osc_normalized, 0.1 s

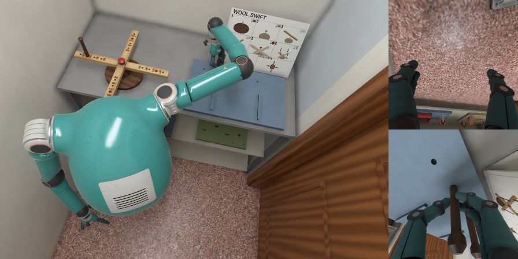R 341 -592 872, -26 -16 -95, 52 -86 0, 7, tips 0 -12 144, 12 12 145, -12 11 145. L -166 299 233, -27 -2 -96, -18 -98 7, 126, tips 0 75 145, 12 -74 147, -12 -74 147. Base. Camera -404 -72 1873, 37 -24 -90, -33 -94 11

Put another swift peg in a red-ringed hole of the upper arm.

[-0.005, -0.001, 0.037, 0.000, 0.000, 0.000, 1.00, 0.000, 0.024, -0.016, 0.000, -0.024, -0.013, 0.000, -0.022, -0.009, 0.000, 0.000, 0.000, 0.000, 0.000, 0.000, -1.00, 0.000, 0.000, 0.000, 0.000, 0.000, 0.000, 0.000, 0.000, 0.000, 0.000, 0.000, 0.000]
